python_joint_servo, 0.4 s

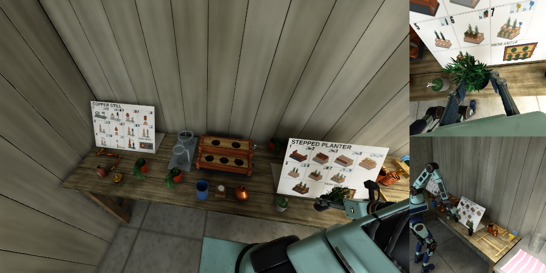R joints 65 35 -2 123 69 34 -139, 328 -340 118, 51 8 -86, 16 -99 0, 54. Torso joints 420. Base. Camera 1 147 759, 70 11 -71, 15 -99 0
arm.servo_j([1.133, 0.610, -0.039, 2.154, 1.206, 0.589, -2.426])
arm.gripper.move(0.054)
torso.move(0.420)
base.move(0.000, 0.000, 0.000)

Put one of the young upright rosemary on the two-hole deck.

arm.servo_j([1.006, 0.363, -0.128, 2.161, 0.956, 0.698, -2.055])
arm.gripper.move(0.044)
